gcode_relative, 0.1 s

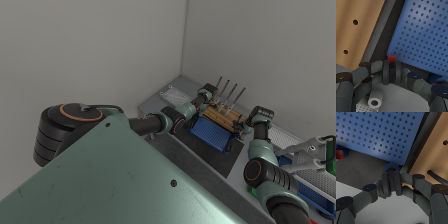R 630 -135 77, 0 0 -100, 92 38 0, 23, tips 0 -20 145, 12 20 146, -12 21 146. L 624 138 77, 0 0 -100, -95 -32 0, 23, tips 0 20 145, 12 -21 146, -12 -20 146. Base. Head 37 55. Camera 113 43 768, 45 35 -82, 61 -79 0

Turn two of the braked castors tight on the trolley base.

T1 G91 G1 X-1.5 Y-0.1 Z-0.5 A0.0 B0.0 C-11.1 S8.6
T2 G91 G1 X-1.6 Y0.6 Z0.0 A0.0 B0.0 C-11.9 S8.3
